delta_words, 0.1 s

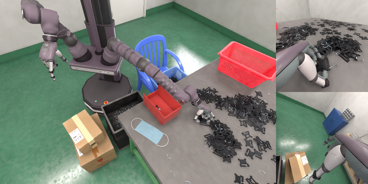R -419 561 589, 0 100 0, -18 0 -98, 82, tips 15 -25 137, 15 109 141, 7 35 80, -9 32 70, -22 32 63. L 458 948 464, 2 81 -59, -100 3 1, 29, tips 15 -10 122, 15 -73 123, 7 -35 80, -9 -32 70, -23 -32 63. Camera 1649, 0 79 61, 100 0 0

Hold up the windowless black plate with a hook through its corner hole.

R right 0 tipaway 0 open 1t500500500i500500500m500500501r500500500l500499500 L right 0 tipaway 0 close 3t499496500i499505500m500500499r500500500l500500500
